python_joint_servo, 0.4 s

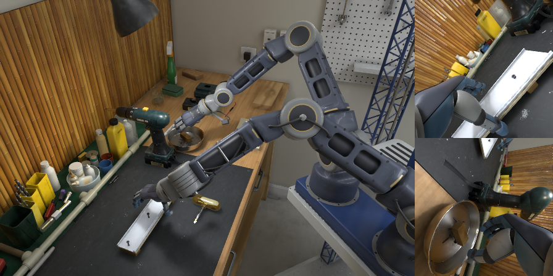R joints 102 46 48 111 -39 -5 -61, 508 -624 77, 13 -60 -79, 98 21 0, 41, tips 12 12 105, 18 66 105, 3 66 105, -11 66 102. L joints -61 61 -45 78 98 36 -79, 739 -309 43, 8 -9 -99, -65 75 -12, 80, tips 13 8 104, 18 -85 106, 3 -86 105, -10 -86 102. Torso joints 528. Camera 866 375 787, -33 -74 -59, -91 42 -1
right.servo_j([1.774, 0.795, 0.839, 1.941, -0.675, -0.095, -1.062])
right.gripper.move(0.041)
right.move_thumb(0.012, 0.012, 0.105)
right.move_index(0.018, 0.066, 0.105)
right.move_middle(0.003, 0.066, 0.105)
right.move_ring(-0.011, 0.066, 0.102)
left.servo_j([-1.066, 1.064, -0.790, 1.367, 1.717, 0.631, -1.383])
left.gripper.move(0.080)
left.move_thumb(0.013, 0.008, 0.104)
left.move_index(0.018, -0.085, 0.106)
left.move_middle(0.003, -0.086, 0.105)
left.move_ring(-0.010, -0.086, 0.102)
torso.move(0.528)

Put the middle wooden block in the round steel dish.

right.servo_j([2.021, 0.738, 1.105, 1.992, -0.696, 0.064, -1.054])
right.move_thumb(0.012, 0.013, 0.105)
right.move_index(0.018, 0.065, 0.105)
left.servo_j([-1.137, 0.909, -0.879, 1.449, 1.562, 0.688, -1.269])
left.gripper.move(0.081)
left.move_thumb(0.013, 0.008, 0.105)
left.move_index(0.017, -0.085, 0.106)
left.move_middle(0.003, -0.087, 0.105)
